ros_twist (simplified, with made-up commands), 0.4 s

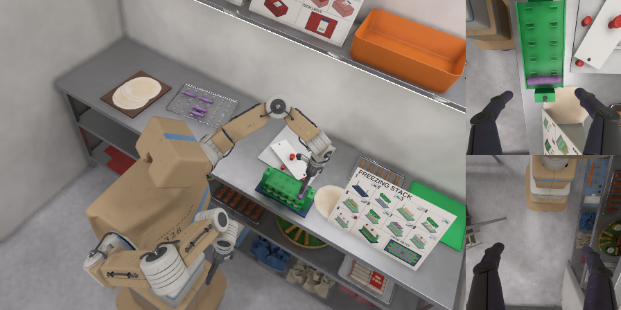R 283 -34 242, 0 0 -100, 0 100 0, 126, tips 0 -74 146, 0 74 147. L 387 511 177, 0 0 -100, 0 100 0, 104, tips 0 61 146, 0 -60 147. Base. Camera 470 -452 1414, -27 57 -78, 84 53 9

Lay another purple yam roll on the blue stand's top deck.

right_twist: {linear: {x: 0.000, y: 0.000, z: 0.000}, angular: {x: 0.00, y: 0.00, z: 0.00}}
right_gripper: {position: 0.126}
right_thumb: {thumb_x: 0.000, thumb_y: 0.000, thumb_z: 0.000}
right_index: {index_x: 0.000, index_y: 0.000, index_z: 0.000}
left_twist: {linear: {x: 0.000, y: 0.001, z: 0.000}, angular: {x: 0.00, y: 0.01, z: 0.00}}
left_gripper: {position: 0.105}
left_thumb: {thumb_x: 0.000, thumb_y: 0.000, thumb_z: 0.000}
left_index: {index_x: 0.000, index_y: 0.000, index_z: 0.000}
cmd_vel: {linear: {x: -0.089, y: 0.011}, angular: {z: 0.000}}
